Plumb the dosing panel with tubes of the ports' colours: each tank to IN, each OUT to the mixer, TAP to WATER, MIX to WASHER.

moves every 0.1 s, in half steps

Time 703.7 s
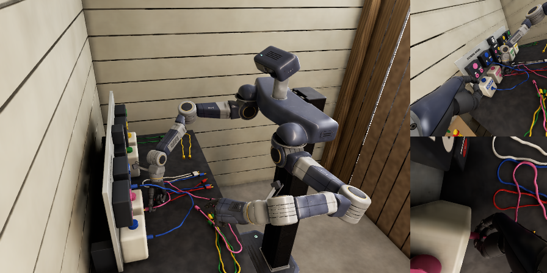C530 R443737490488557418511582556000t515544622i524561625m506553622r490542557l478541552e482658580 L516670411480594528588530462000t532422594i529390621m505460564r490462558l478462554e614654415

Rt504524487i497482493m500491495r499501499l500501499
Rt505527485i496480493m499490495
Rt504524487i496483493m499492496r500501500l500500501
Rt502509496i499490497m499500500r500500503l501499503
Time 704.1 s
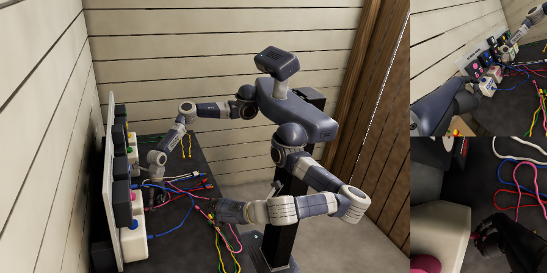C530 R443737490488557418512582556000t515545621i523561625m506551622r490543556l478542551e482658580 L516670411480594528588530462000t532422594i529390621m505460564r490462558l478462554e614654415

Rt501491502i500499500m501510503r500498509l501498506
Rt500485503i501503500m500512503r500499506l501498507
Rt500484503r500499504
Ri500502499m500505501r500500504l500499503
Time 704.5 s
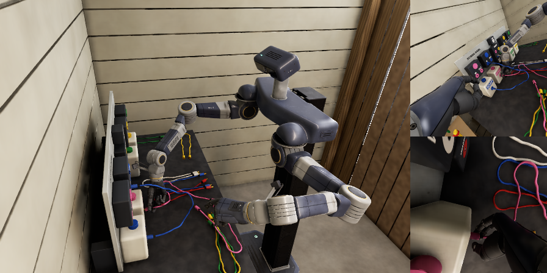C530 R443737491488557419511582556015t515533624i524564626m506562625r490541563l479539558e482658580 L516670411480594528588530462000t532422594i529390621m505460564r490462558l478462554e614654415

Rt500497500r500500504
Rr500500503
R505498503i500499500
R509498508r500499500
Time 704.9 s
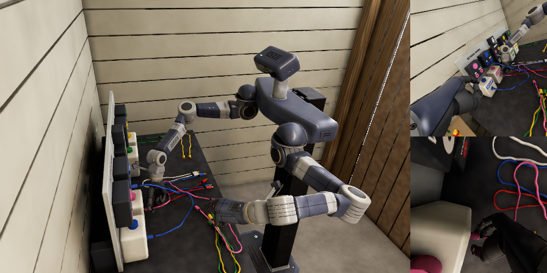C530 R443737491488557419511582556020t515530624i524565625m506564625r490541566l478539559e482658580 L516670411480594528588530462000t532422594i529390621m505460564r490462558l478462554e614654415

R513498512i500498500
R517498517502500499500
R517498517
R515498514502500499500e498492504
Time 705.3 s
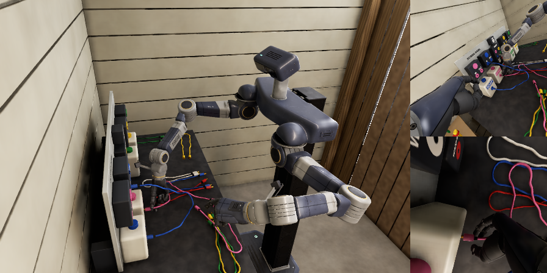C530 R446737494488557419512582556019t515530624i524564625m506564625r490540566l478539559e482657583 L516670411480594528588530462000t532422594i529390621m505460564r490462558l478462554e614654415

R511498509e500492503
Re500496500
hold
hold
